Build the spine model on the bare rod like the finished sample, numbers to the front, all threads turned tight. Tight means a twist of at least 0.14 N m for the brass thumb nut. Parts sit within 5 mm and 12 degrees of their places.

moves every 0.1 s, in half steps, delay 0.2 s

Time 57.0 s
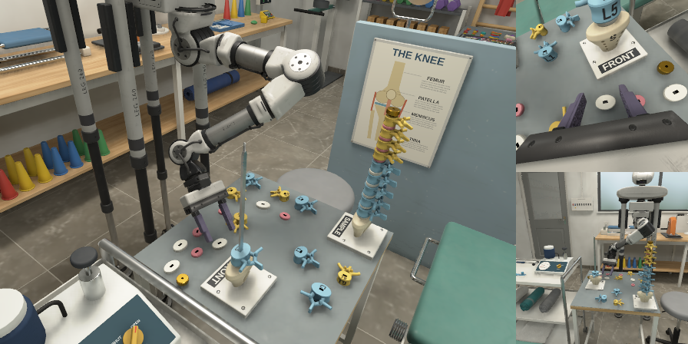C534 R483664415544573447423500436060e532573464

R497532501
R500516500
hold
R500500500
R500500500500500500479
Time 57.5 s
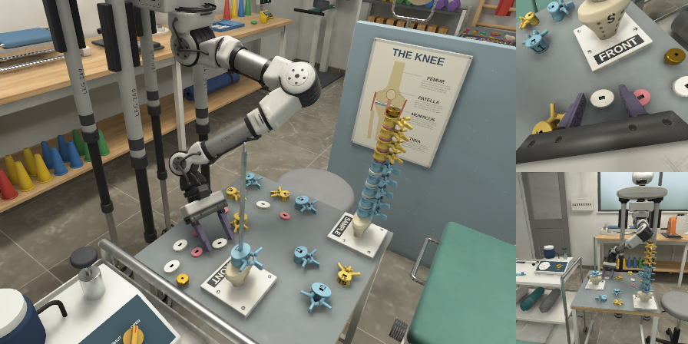C534 R483673415544573448423500436060e531579463

hold
hold
hold
hold
hold
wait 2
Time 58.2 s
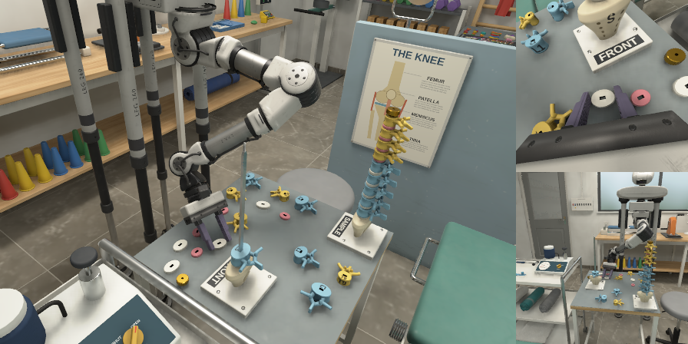C534 R483673415544573448423500436043e531579463

R500474500500500500494e502478501
R498446499e502456501
R487422495500496500500
R476408490500492500500
R470402483500492500500e488452485
R466400476500492500500e480450478
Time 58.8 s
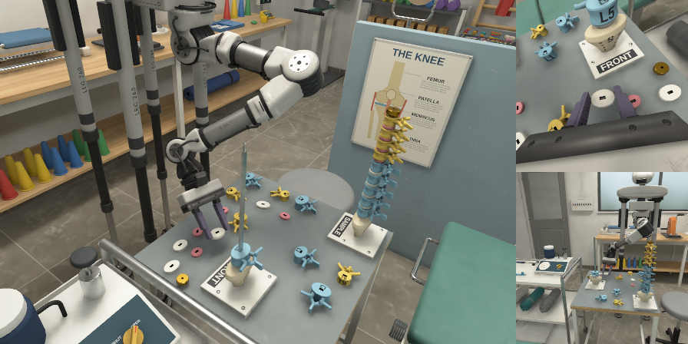C534 R480657414545573449425500434043e531570462

R464400469500492500500e478452478
R468402464500492500500
R475402455500492500500
R481404449500492500500
R490408444500492500500
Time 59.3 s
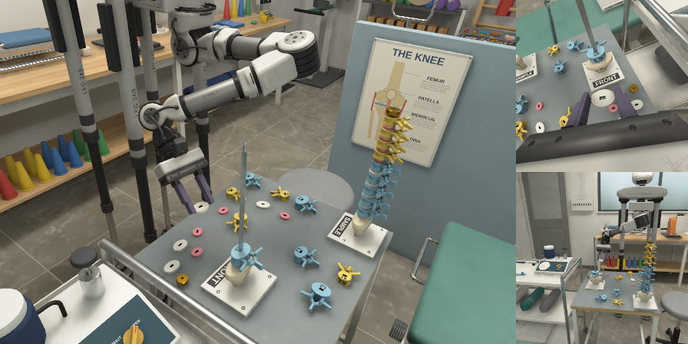C534 R472631406549573452430500428043e526557458

R499410441500492500500
R506410439500492500500
R513412437498492499500
R520414437498492499500
R524414436498492499500
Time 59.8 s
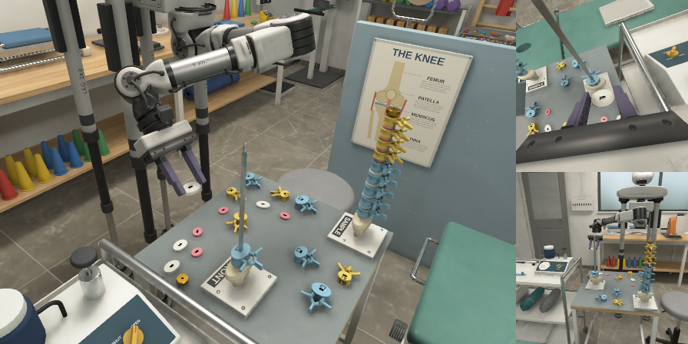C534 R472607390552573457436500423043e521547456

R530414438500492500500
R532416443500492500500
R535420453498494499500
R536428464498494499500
R532444479
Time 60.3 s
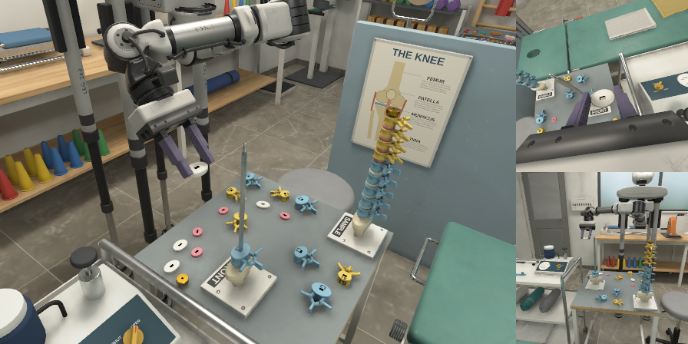C534 R480584374555573460441500419043e517539456

R523460493500498500500
R513478498
hold
hold
hold
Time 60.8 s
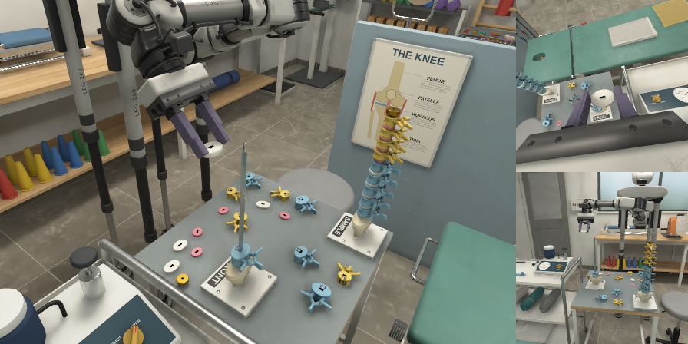C534 R485575371556573461443500418043e517535458

hold
hold
R499502502
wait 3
R521500520
R543500542
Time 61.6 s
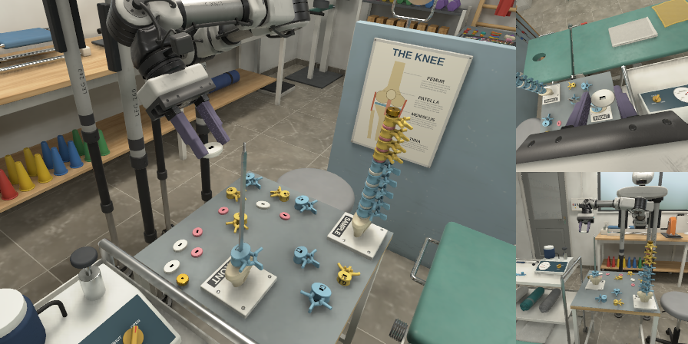C534 R485575371556573461443500418043e517535458

R556498553
R553500550
R538504536
R522506522
R509508510
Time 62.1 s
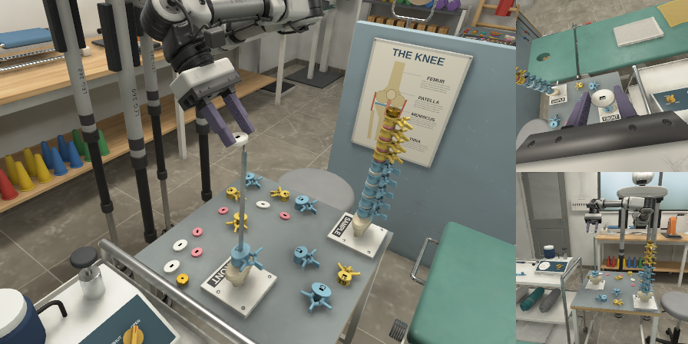C534 R497576383556573461443500418043e527535471

R503512503
R500516500
R500516500
R500510500
hold
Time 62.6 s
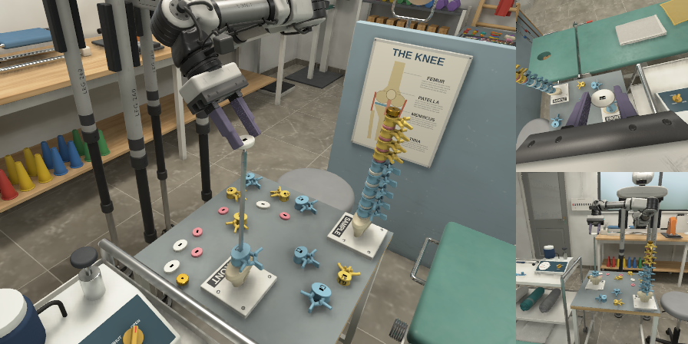C534 R498579384556573461443500418043e529536472

hold
R500524500
R500550500
R500578500
R501596498
